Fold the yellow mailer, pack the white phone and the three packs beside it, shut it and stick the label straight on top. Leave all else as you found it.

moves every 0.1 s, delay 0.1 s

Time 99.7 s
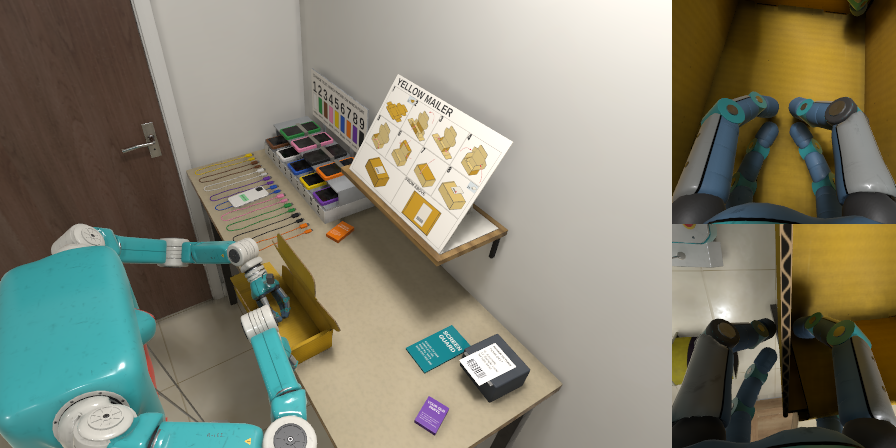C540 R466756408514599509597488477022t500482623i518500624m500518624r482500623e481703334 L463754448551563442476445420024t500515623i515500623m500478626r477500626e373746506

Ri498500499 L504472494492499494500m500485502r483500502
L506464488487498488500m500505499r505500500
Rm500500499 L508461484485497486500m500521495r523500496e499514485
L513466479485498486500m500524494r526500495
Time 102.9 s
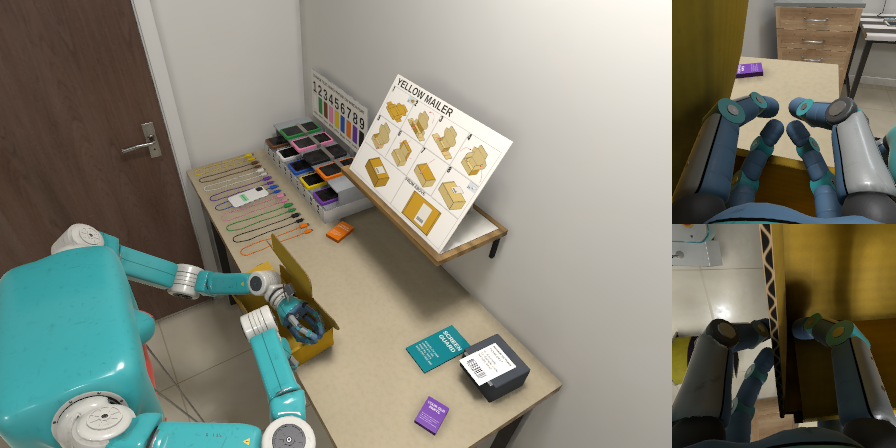C540 R467756408515599508596487476024t500482623i517500623m500520624r482500623e481703334 L489733415568513428454431444015t500515623i515500623m500487623r484500623e389751478

Rm500488494 L482489512499493503500m500481504r497500501
Ri498500499m500488495 L476489525500489501500r502500499e476517505
Ri499500499 L473488532500487500500m500503499r504500499
L473490532500486501500m500513497
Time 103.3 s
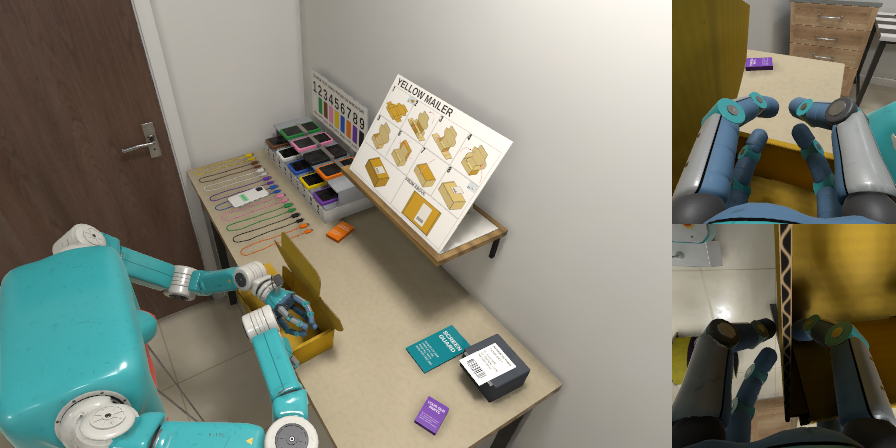C540 R467756408515599509596488476019t500482623i517500623m500515622r482500623e481703334 L481729425578515439465430438031t500515623i515500623m500470627r483500623e380757480

Ri499500499m500493497 L474492533501485501500m500514497
Ri499500500 L477491533501486501500m500510497
Rm500494498 L484490530501488501500
Ri499500500m500495498 L497489527500492501500m500503499
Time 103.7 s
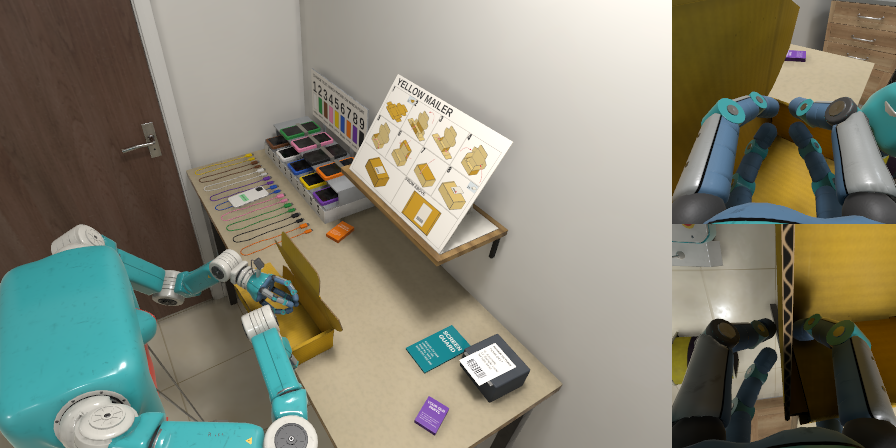C540 R467756408515599509596488476019t500482623i517500623m500515622r482500623e481703334 L472725439588517456479430432018t500515623i515500623m500483623r485500623e371762481

Ri499500500 L513488522500496500500
Ri500500499m500496498 L524487520e518486508
Ri500500499 L527489519
Ri500500499m500497499 L528491519
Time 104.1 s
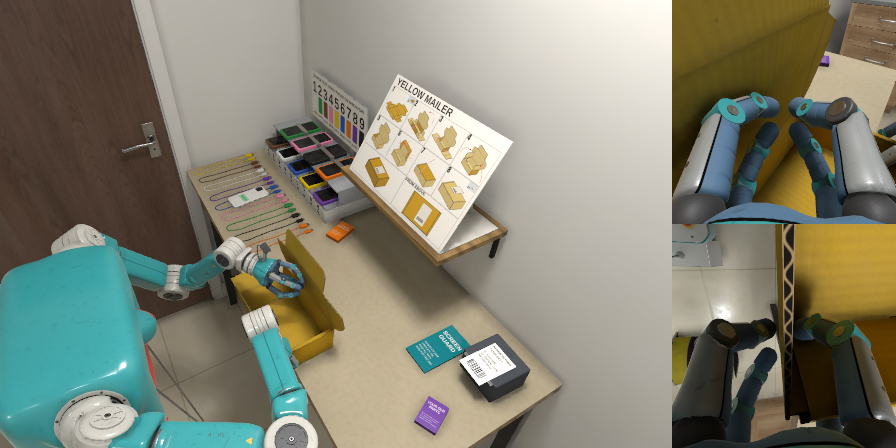C540 R467756408515599509596488476019t500482623i518500623m500515622r482500623e481703334 L480721448589517459482430431016t500515623i514500623m500485623r485500623e377757485

Ri499500500 L529494520
Rm500498500 L524497516i502500501
Rm500499500 L512499509
Ri497500500m500501500
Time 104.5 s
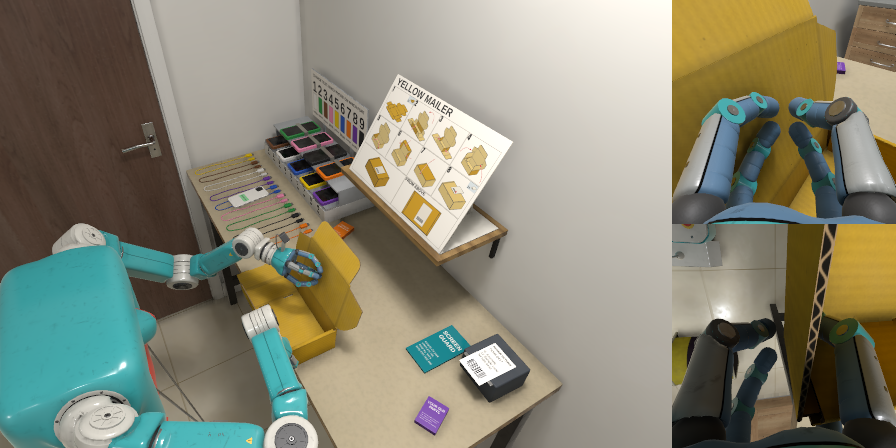C540 R467756408515599509596488476018t500482623i520500623m500514622r482500623e481703334 L490720455589517459482430431015t500515623i515500623m500486622r485500623e383751488

Ri496500500 L499499500m500498501
Rm500502500 L495500497
Ri495500499m500503501 L487501491m500497501
L480501485m500497501
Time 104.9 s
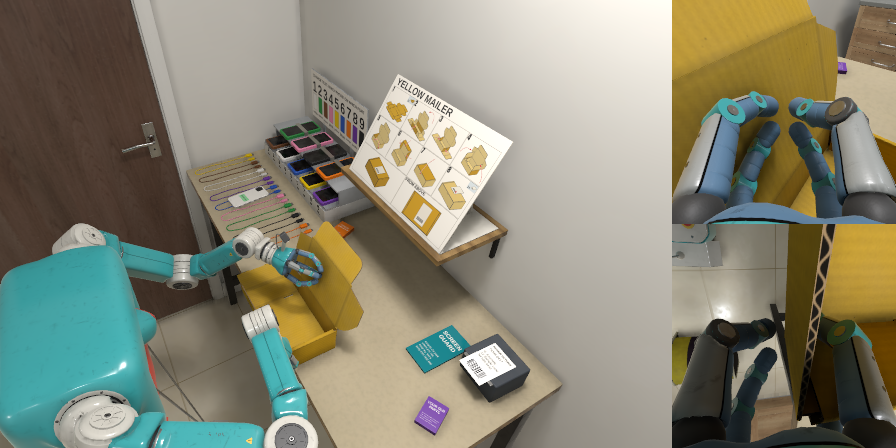C540 R467756408515599509596488476020t500482623i519500624m500516622r482500623e481703334 L487720454590517459482430431016t500515623i515500623m500486623r485500623e381753488

Rm500502501 L477500484
L477501484m500500501
Ri497500498 L478501484m500501500
Rm500501500 L482500487
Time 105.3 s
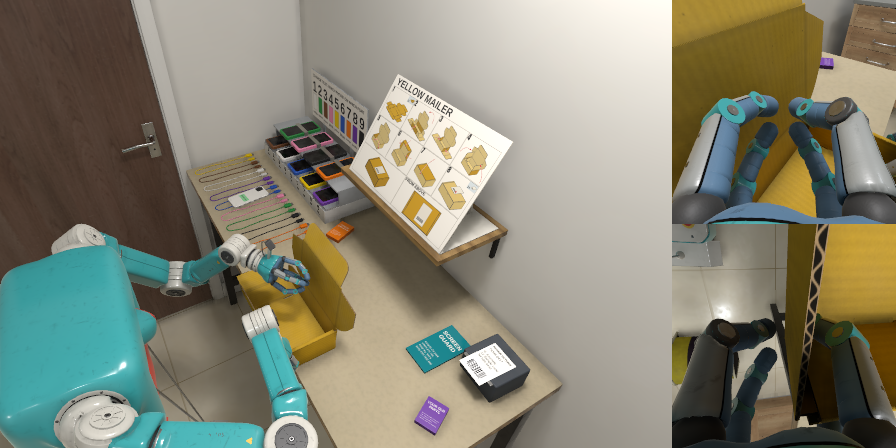C540 R467757408515599508596488476022t500482623i517500624m500518623r482500623e481703334 L478721447590517459482430431017t500515623i515500623m500484624r485500623e376758485

L490499493e495506493
hold
hold
hold
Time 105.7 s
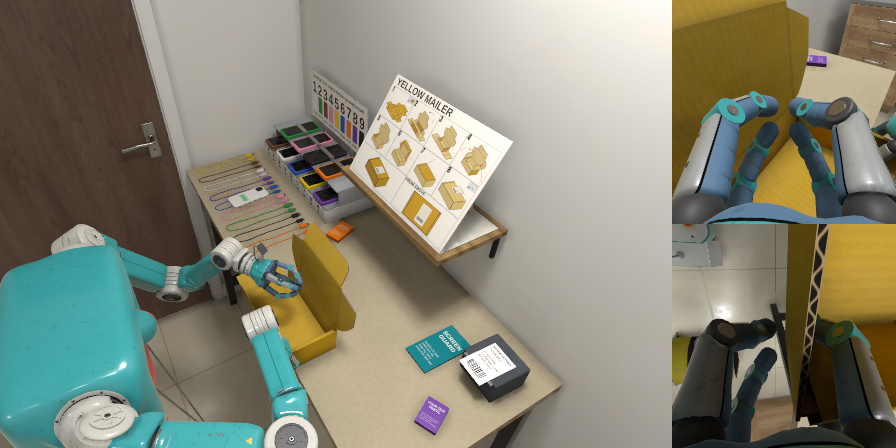C540 R467757408515599508596488476023t500482623i517500623m500519623r482500623e481703334 L476721445590517459482430431017t500515623i515500623m500485624r485500623e375759483

R501499500t500496500i504500500m500504500r496500500 L495500503
R503499500500501500500m500504500 L491501505
R504498499500502500500i505500500m500504500r496500500 L490502507
R504496499500502500500m500503500 L490502509500502501500
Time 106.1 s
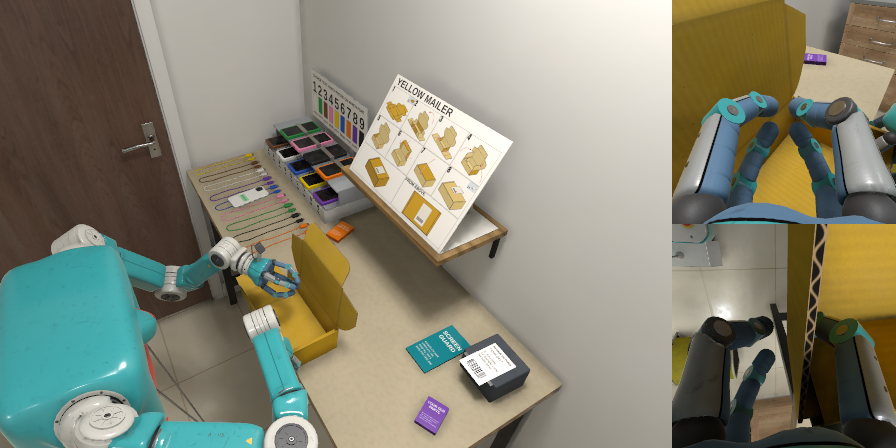C540 R468756408515599508596488475030t500479623i521500623m500523623r479500623e481703334 L473722448590517459482430431017t500515623i515500623m500485624r485500623e372760484

R502489499i503500500 L488504514501507502500
R500480500 L486505519503512504500
R499474500m500498499 L485506524503515505500
R499471499i499500500m500497499 L483506527504516505500
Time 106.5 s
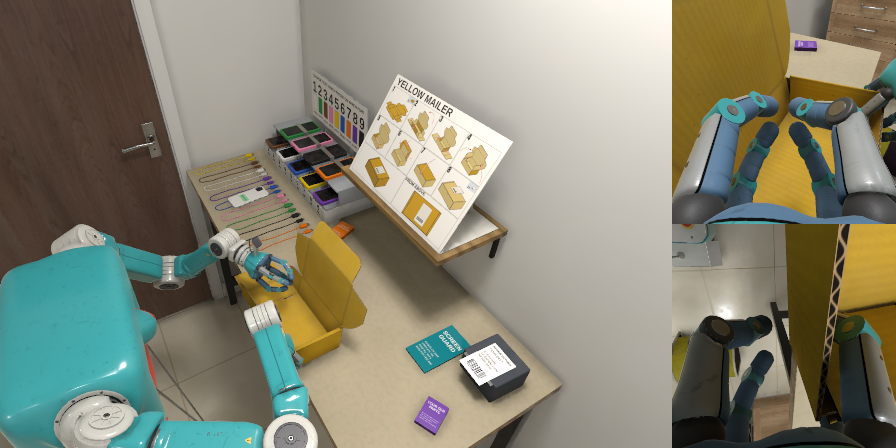C540 R469750408515599508596488474033t500478623i524500623m500526624r478500623e482699334 L467725455581523447475431432017t500515623i515500623m500485624r485500623e367756497

R498468499i498500500m500496499 L480508530505516506500e487484531
R498466502501501501500 L478508532505516506500
R501470513504504506500i497500499m500496499 L478509532504514505500
R504477525507507511500i496500499m500496499 L479509533505511505500
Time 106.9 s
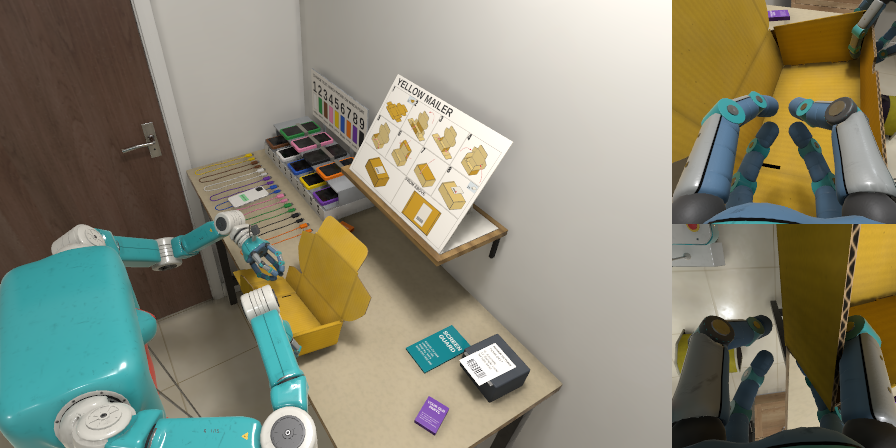C540 R469737410511599510595492471032t500478623i524500623m500524623r478500623e482693335 L458729468566533432465433434017t500515623i515500623m500485624r485500623e362749509

R506487537511508516500 L481510533505509505500
R506495545515508518500i496500499m500496499 L484510532505507504500
R505505547518506516500m500496499 L488512530504506504500
R503513545518503511500i496500499 L492513530504506504500
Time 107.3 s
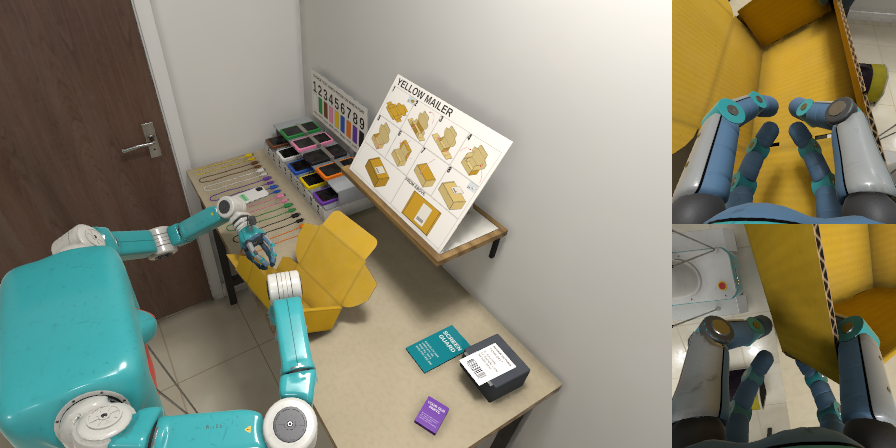C540 R471735429489595529590522462031t500478623i523500623m500523623r478500623e481699342 L451735482555542428462435434017t500515623i515500623m500485624r485500623e357745515

R501523537516501507500m500495499 L498516530505505503500
R500532528513501504500i496500499 L503519531504503503500
R500539516508501502500 L509522530503501502500
R500540505 L514522528503500501500
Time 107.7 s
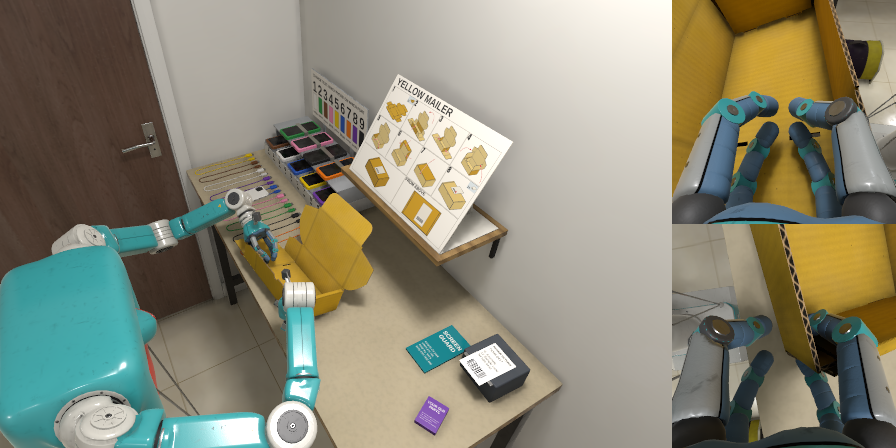C540 R471747442483587546587535466032t500478623i522500623m500524624r478500623e479711345 L452743495549548427461437433017t500515623i515500623m500485624r485500623e359741518

R499532500 L519517521502500501500
R499519499m500493498 L522510514
R499515499i497500500 L523507510
R499515499 L522506508501499500500
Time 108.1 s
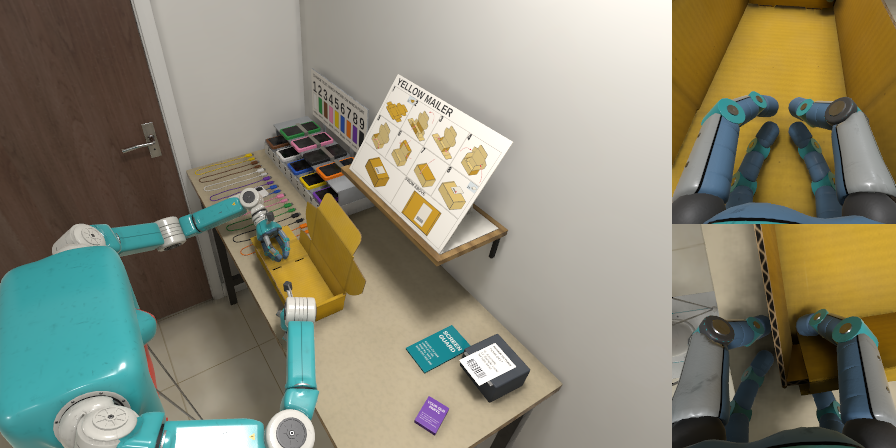C540 R471756442484587547588534467031t500478623i523500623m500523623r478500623e478716344 L461749502548549427461438432016t500515623i515500623m500486623r485500623e368737517

R499514499 L515504505
Rm500493499
hold
Ri492500498 Lm500497501
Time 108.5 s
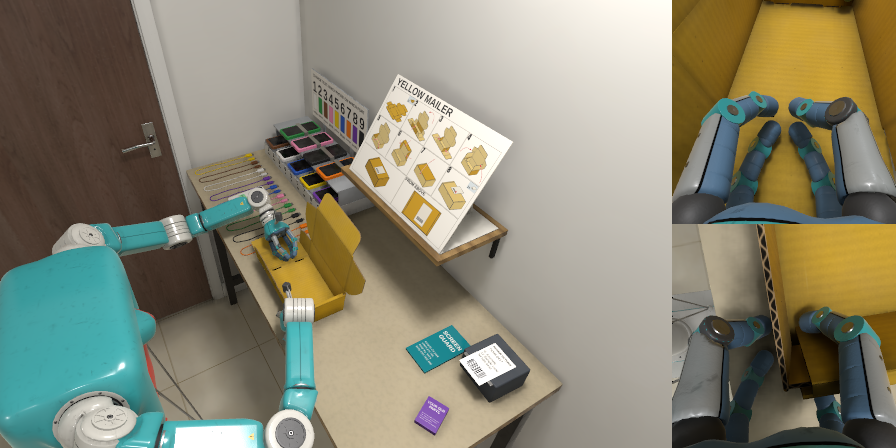C540 R471756442485587547589533467031t500478623i525500624m500523623r478500623e478716344 L465750503549550428461439431014t500515623i515500623m500487623r485500623e372735516

Rm500493498 L500498502m500496501
Ri491500498 L498488506
L495477511m500496501
Ri491500498m500493498 L494471513
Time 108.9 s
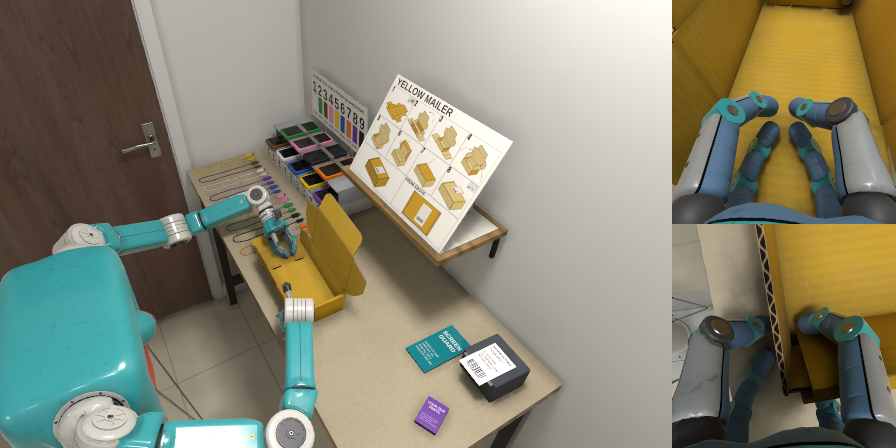C540 R471757442485587547588533467029t500478623i522500623m500521623r479500622e478716344 L464746506549550428462439431017t500515623i515500623m500485623r485500623e371733517

L492469514e500488507
Rr497500502 L487468516499501499500m500499500
R496509499i496500499 L481468518498501498500m500501500
Ri497500499m500497501r495500503 L475469520497501498500
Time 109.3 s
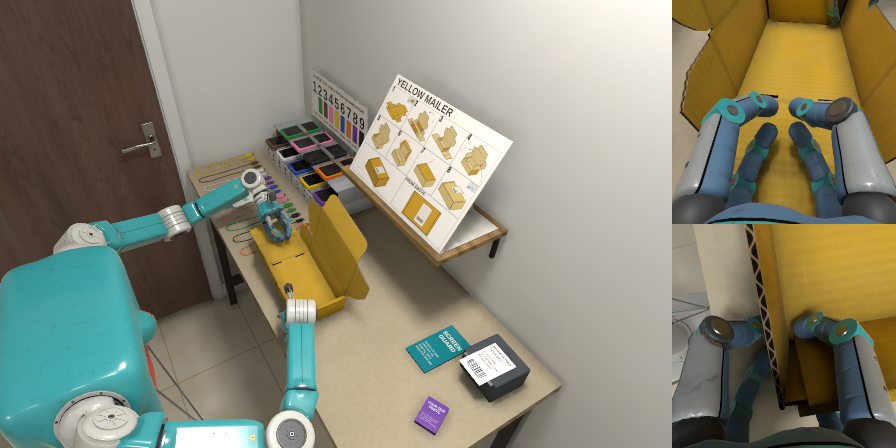C540 R472757442485587547588534467027t500478623i519500623m500519622r481500621e478716344 L458733513549548427460438432018t500515623i515500623m500483624r485500623e369728521

Rr494500503 L470472519496500498500
Ri498500499m500498501r493500503 L464479513496498498500
Rm500499501 L459488505497497498500
Ri499500499r492500504 L455496499497495498500
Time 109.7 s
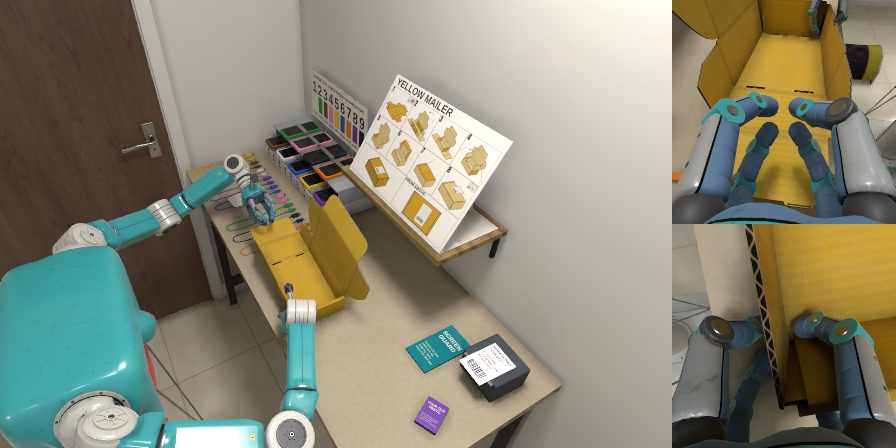C540 R472757442484587547588534466027t500478623i520500623m500519622r481500622e478716344 L443724518553543427460436434017t500515623i515500623m500484624r485500623e356729526

Ri499500499m500500502r491500504 L457500496497494499500
Ri499500499r490500504 L472501496
Ri500500499m500501502 L490500498
Rm500502502r489500504 L500499500500500500500
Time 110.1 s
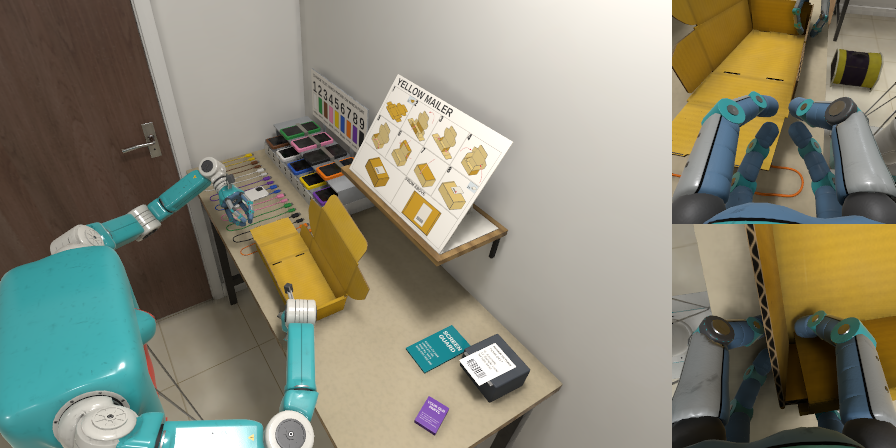C540 R472757442484587547588534467027t500478623i521500622m500519622r482500622e478716344 L431724517557541429464435433017t500515623i515500623m500484623r485500623e343734526

Rr488500504
Rt500504500i501500500r496500503
R497506499t500507498i493500498m500493498r505500499
R497504499t500515493i481500491m500481491r518500491
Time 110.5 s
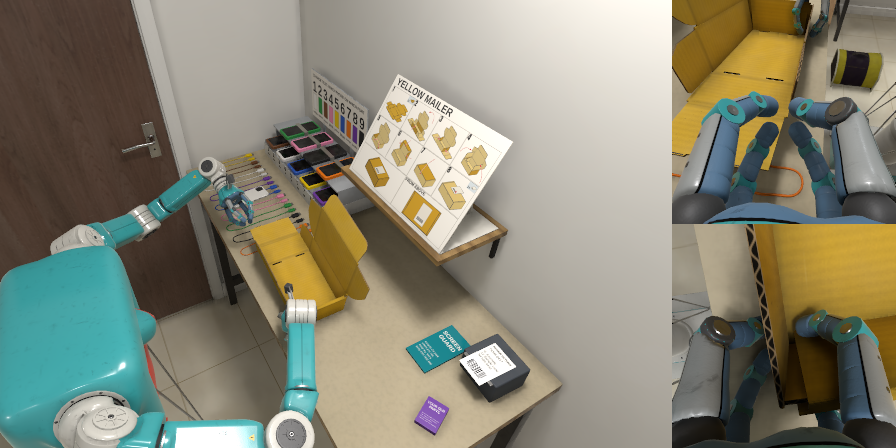C540 R472757442484587547588534467023t500482623i521500622m500519622r482500622e478716344 L432724518557541429464435433017t500515623i515500623m500484623r485500623e343734526

R498501498t500520488i470500482m500471482r527500482
R497497496t500514491i475500485m500475485r521500486
R496494488500500500500t500505497i485500492m500484491r507500496
R493494479499499499500t500497502i494500498m500493497r498500502 Lm500501500
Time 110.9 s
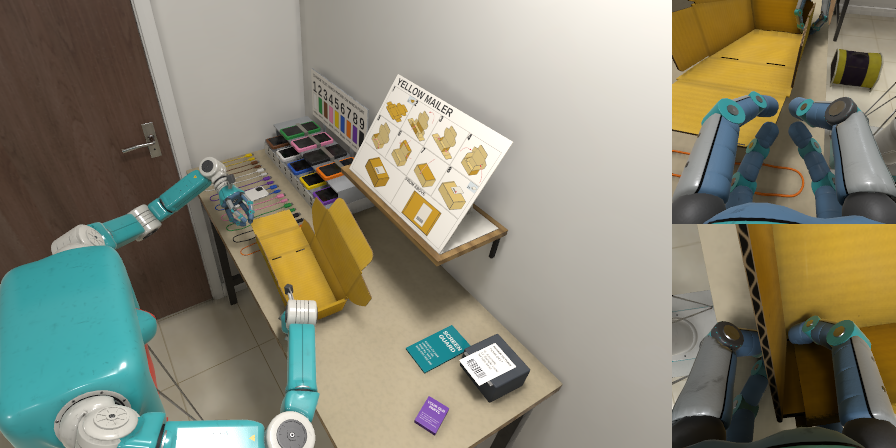C540 R471757439483587546588534466008t500491618i514500620m500513620r494500616e478716342 L432724518557541429464435433017t500515623i515500623m500484623r485500623e343734526

R491496473498499498500t500496502i495500498m500494497r497500502
R490497470498499498500r498500501
R489498470497499498500t500496502i498500499m500499499r495500502
R489498470496499497500t500495502i501500500m500501500r494500503
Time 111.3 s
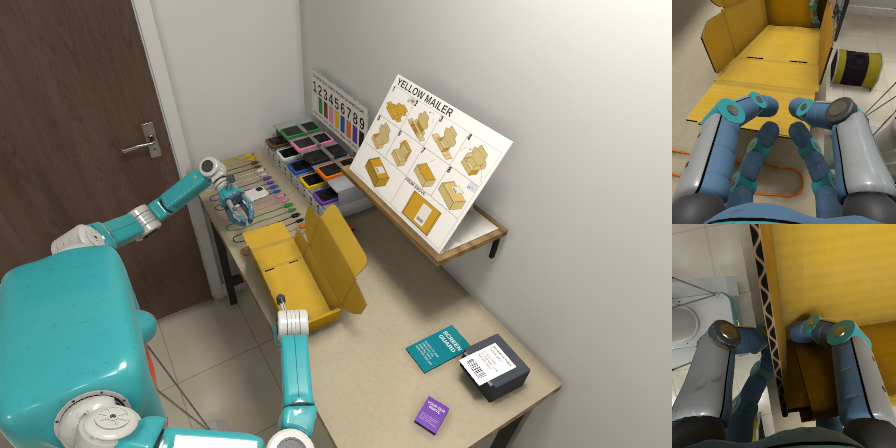C540 R467756427486589543589530467012t500487620i515500621m500513620r492500618e479714332 L432724518557541429464435433016t500515623i515500623m500485623r485500623e343734526

R489498471494499495500r494500502
R490498472493498493500t500499500i498500499m500498499r498500501
R491499476491498492500t500503498i493500497m500494497r504500498
R492500481490497491500t500507496i488500494m500488494r509500495
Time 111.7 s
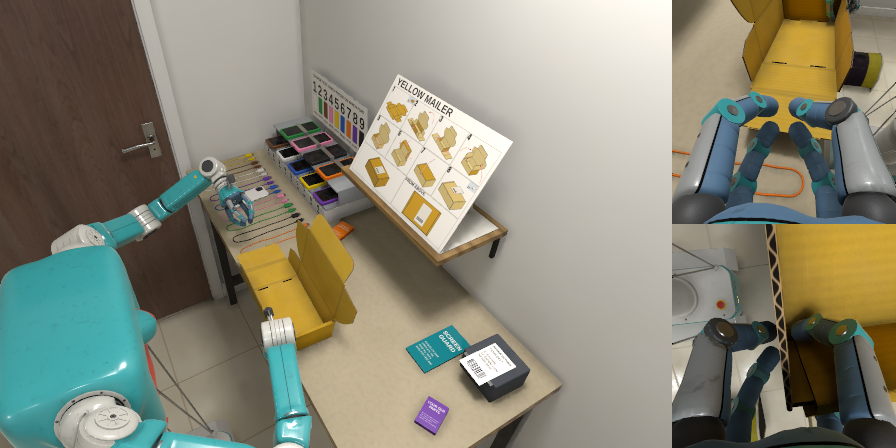C540 R463756415494594533592518466016t500485621i516500621m500515621r488500620e480711326 L432724518557541429464435433016t500515623i515500623m500485623r485500623e343734526

R493500487488497490500t500509495i485500492m500486492r512500493
R495500492487497488500t500508496i485500491m500485491r511500493
R496500496487496487500t500502499i489500494m500488494r504500498
R497500499487496488500t500498502i493500497m500492496r501500500
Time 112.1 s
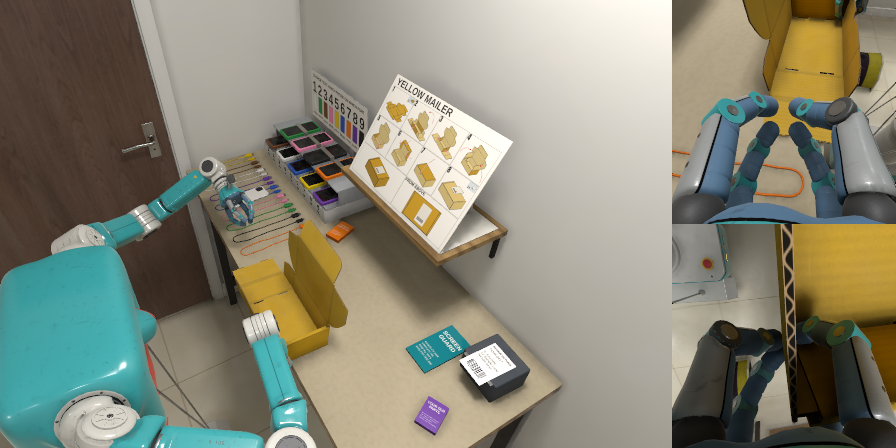C540 R462757411509598515595496470008t500491618i514500620m500512620r493500617e481706334 L432724518557541429464435433016t500515623i515500623m500485623r485500623e343734526

R498499500492498493500t500497502i494500498m500494497r500500501
Ri495500498m500495497
Ri496500499m500496498r499500501
R499499500500500500500t500498501i497500499m500497499r498500501
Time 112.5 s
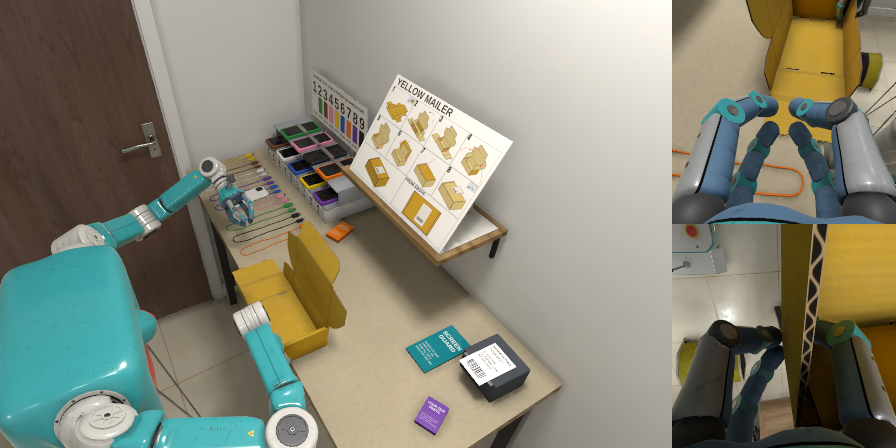C540 R462757411515599508595488472010t500488619i514500620m500512620r492500618e481704339 L432724518557541429464435433016t500515623i515500623m500485623r485500623e343734526

R499499500t500499500i496500498m500496498r499500500 L500500497500500499500
Ri495500497m500495497r500500499 L507502480498500498500
Rt500501500r501500499 L513505461497501497500e507520487
R500500500t500502499i494500497m500494496r502500498 L516506451496501496500
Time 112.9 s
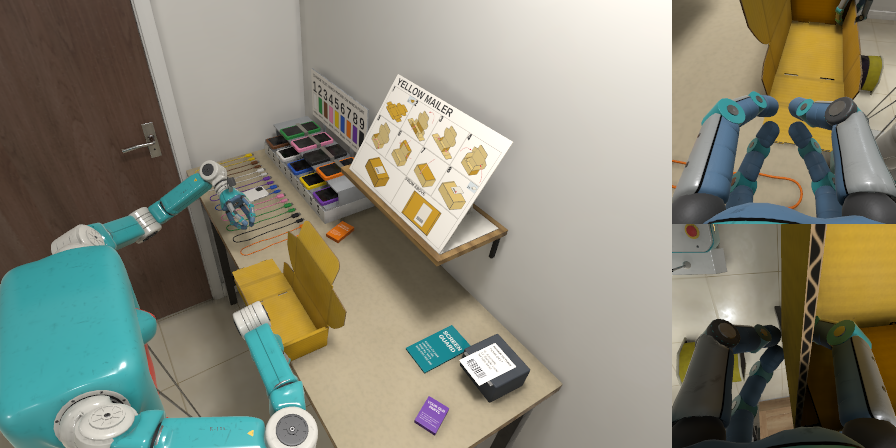C540 R462757411515599508595488472011t500487620i514500620m500512620r491500618e481704339 L435726509558538428462434435016t500515623i515500623m500485623r485500623e344738523

Rt500503498i491500496m500492495r504500498 L517505451496501496500
R499500500 L518504451496501497500
Rt500498501i497500499m500497499r498500501 L520503452496501497500
Ri496500499m500496498r499500501 L523501454496500497500
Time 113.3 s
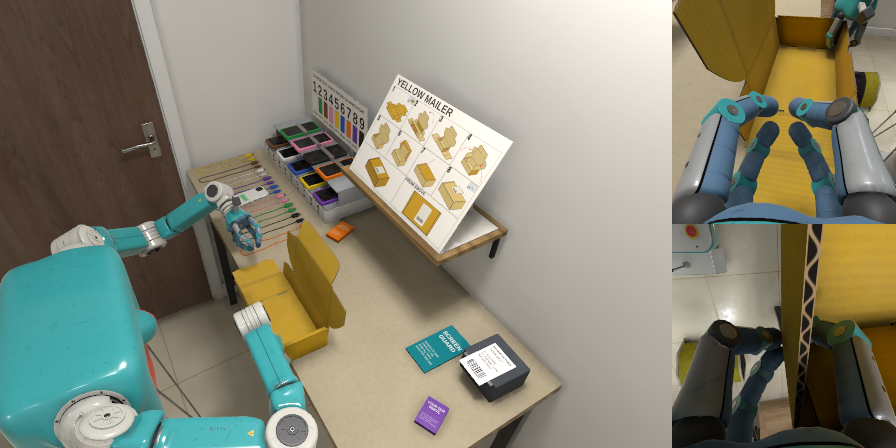C540 R462758411515599508595488472009t500489619i514500620m500512620r492500618e481705339 L443728488559531425458433439016t500515623i515500623m500485623r485500623e349746517

Rt500499501 L525500454496500497500
Ri494500498m500494497r502500500 L525499455496500497500e524513480
Rt500502499i493500496m500493496r503500498 L525499456497500497500e525512479
Rt500503499i492500496m500492496r504500498 L525499457497500497500
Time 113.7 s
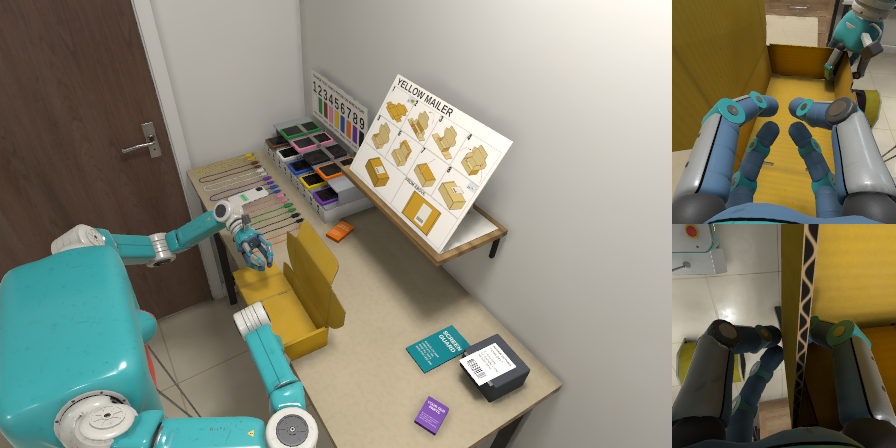C540 R462758411515599508595488472010t500488619i514500620m500512620r492500618e481705339 L454728469560524424455431443016t500515623i515500623m500485623r485500623e359751509

Rt500502499r503500498 L525499458497500497500
Rt500499500i495500498m500495497r499500500 L525500460497499498500
Rt500496502i498500500m500498499r497500502 L523501462
Ri499500500m500499499r496500502 L522501463499500499500
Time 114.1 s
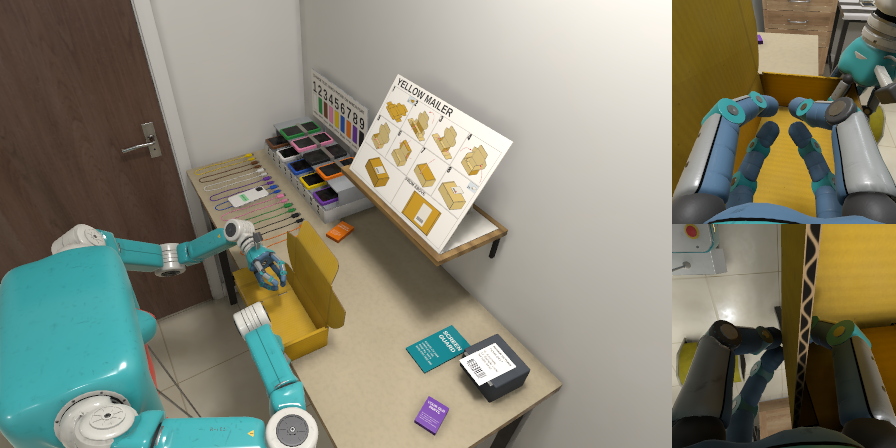C540 R462758411515599508595488472011t500488619i514500620m500512620r491500618e481705339 L465728451561520423453431445016t500515623i515500623m500485623r485500623e370753500

Rt500498501i498500499m500498499r498500501 L522501464498500498500
Rt500501499i496500498m500496498r501500499 L523501464e521502475
Ri495500497m500494497r503500498 L523502464499499499500
Rt500503498i493500496m500492496r505500497 L523501463499500499500
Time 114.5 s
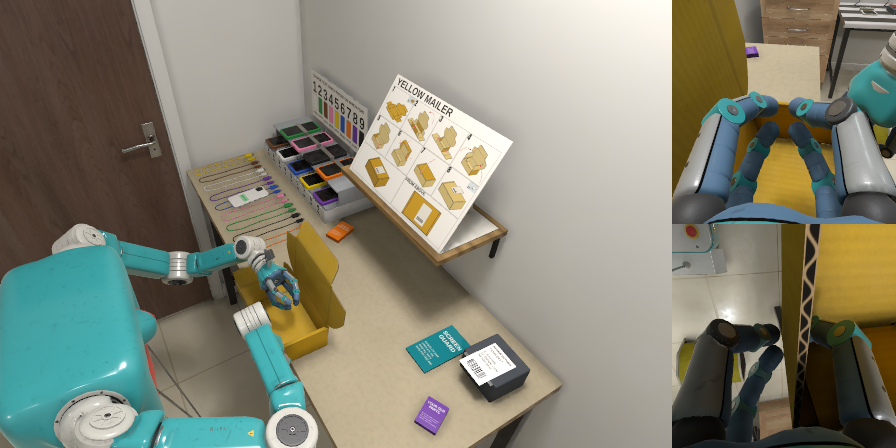C540 R462758411515599508595488472012t500487620i514500620m500513620r491500618e481705339 L475729435561517422451430447016t500515623i515500623m500485623r485500623e379753491

Rt500504498i491500496m500491495r505500497 L522501464498500499500
Rt500504498i490500495m500490494r505500497 L522500464
Rt500501500i492500497m500493496r502500499 L521501466499499499500
Rt500498501i495500498m500496498r499500501 L513500478
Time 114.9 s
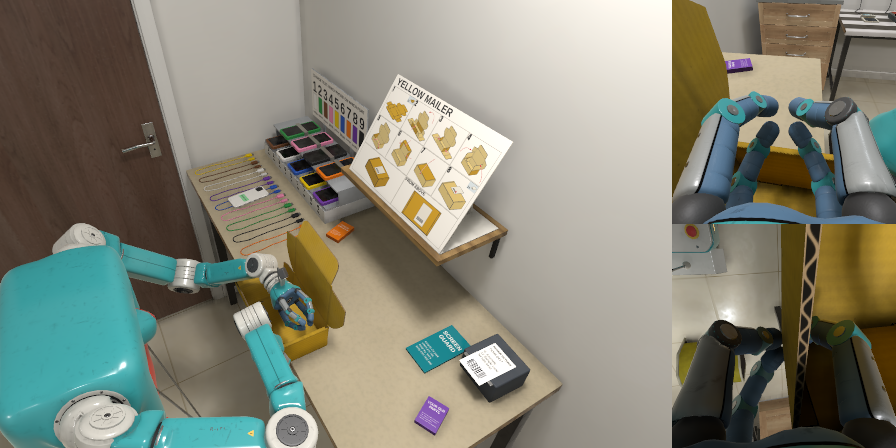C540 R462758410515599508595487472010t500490618i512500619m500514621r493500617e481705339 L485730420561514422451430448016t500515623i515500623m500485623r485500623e388750481

R498498501m500493496
Rt500499500i496500498m500492496r500500501 Lm500499500
Rt500501499i495500497m500491495r502500499 L499500500
Ri494500497m500490495 L500501500
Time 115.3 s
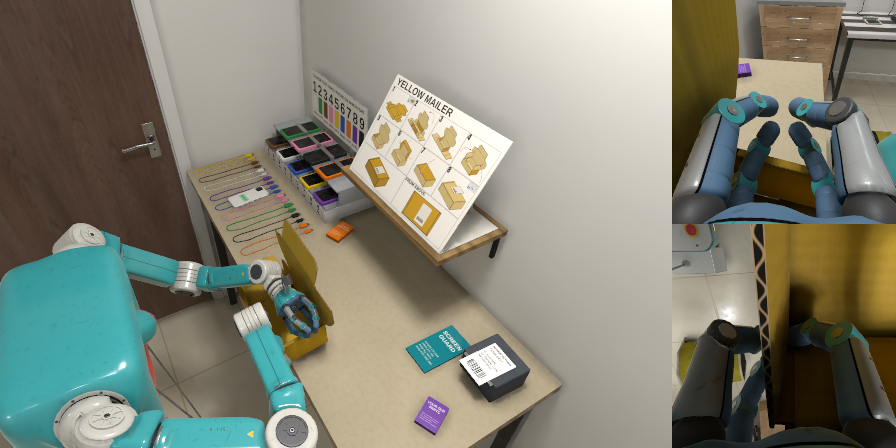C540 R462758410515599508595487471012t500489619i512500619m500515621r493500618e481705339 L486730418561514422451430448015t500515623i515500623m500486623r485500623e389750480

L503508499
Rt500501499m500489494r503500498 L505514499m500498500
Rt500502500i493500496 L505518498
Rm500488493 L504520499m500493502
